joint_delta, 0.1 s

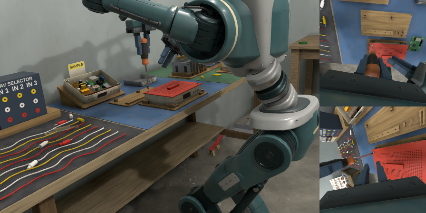R joints 97 46 -97 125 -89 43 -97, 389 -10 148, 16 67 -73, 1 -74 -67, 21. L joints 115 27 -98 101 -67 89 64, 417 72 211, -1 0 -100, -15 -99 0, 29. Torso joints 289. Base. Camera -394 969 376, 61 -73 -31, -78 -62 -8

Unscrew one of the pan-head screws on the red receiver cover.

L468504539502478524218471
